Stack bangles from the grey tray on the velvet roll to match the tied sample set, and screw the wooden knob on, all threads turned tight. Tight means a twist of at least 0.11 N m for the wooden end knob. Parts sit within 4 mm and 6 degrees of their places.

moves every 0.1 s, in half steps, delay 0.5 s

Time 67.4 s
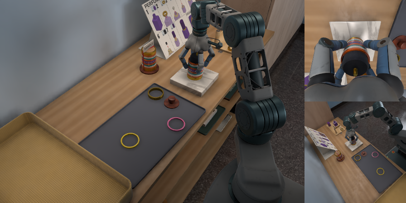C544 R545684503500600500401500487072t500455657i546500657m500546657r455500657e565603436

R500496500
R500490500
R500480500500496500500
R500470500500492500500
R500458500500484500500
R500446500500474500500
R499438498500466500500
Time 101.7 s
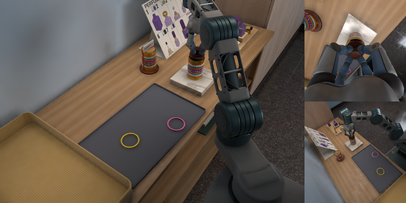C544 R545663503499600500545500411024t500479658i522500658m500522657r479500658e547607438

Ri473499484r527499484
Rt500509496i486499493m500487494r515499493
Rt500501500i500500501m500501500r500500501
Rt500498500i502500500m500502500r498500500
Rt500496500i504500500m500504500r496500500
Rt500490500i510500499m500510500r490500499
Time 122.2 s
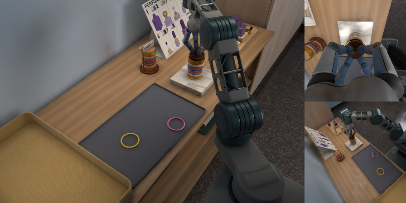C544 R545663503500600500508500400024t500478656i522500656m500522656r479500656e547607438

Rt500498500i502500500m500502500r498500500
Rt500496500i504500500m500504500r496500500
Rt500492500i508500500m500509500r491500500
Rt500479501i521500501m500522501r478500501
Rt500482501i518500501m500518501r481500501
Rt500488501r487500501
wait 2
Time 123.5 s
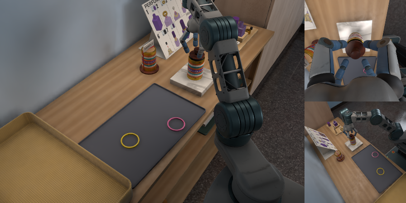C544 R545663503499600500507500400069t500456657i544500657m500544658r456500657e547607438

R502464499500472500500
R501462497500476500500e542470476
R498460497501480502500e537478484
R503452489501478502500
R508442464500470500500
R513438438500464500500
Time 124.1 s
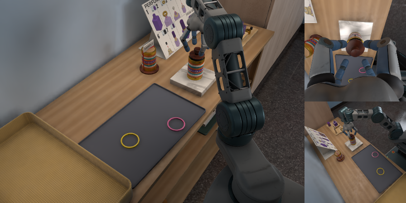C544 R545659503500600500523500403069t500456657i544500657m500544658r456500657e552602434

R516452424500460500500
R514470428498464501500
R512484443498478501500
R507490458
R503494475
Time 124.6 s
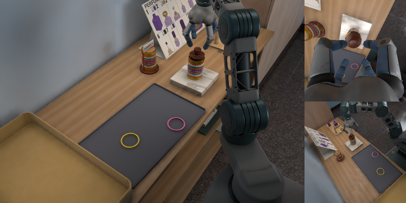C544 R546647495500600500547500412069t500456657i544500657m500544658r456500657e560595425

R501498487
hold
hold
hold
hold
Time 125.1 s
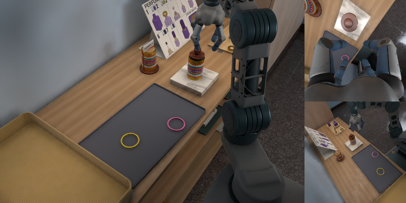C544 R549642482499600500561501421069t500456657i544500657m500544658r456500657e563589412

hold
hold
hold
R500502500
hold
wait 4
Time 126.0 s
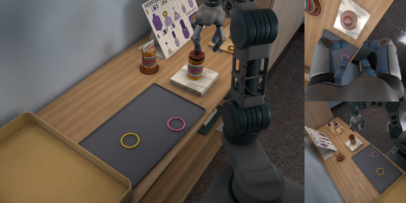C544 R549642481500600500561500421069t500456657i544500657m500544658r456500657e563589411

hold
hold
hold
hold
hold
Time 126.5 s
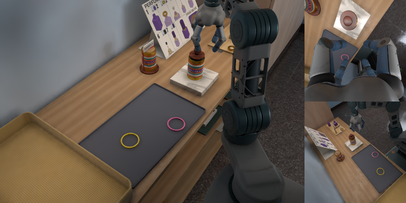C544 R549642481500600500561500421069t500456657i544500657m500544658r456500657e562589411

hold
hold
hold
hold
hold
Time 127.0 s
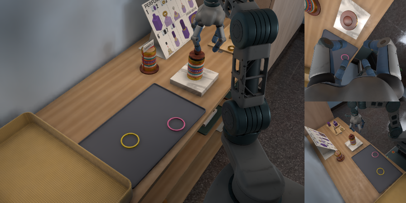C544 R549642481500600500561500421069t500456657i544500657m500544658r456500657e562589411

done
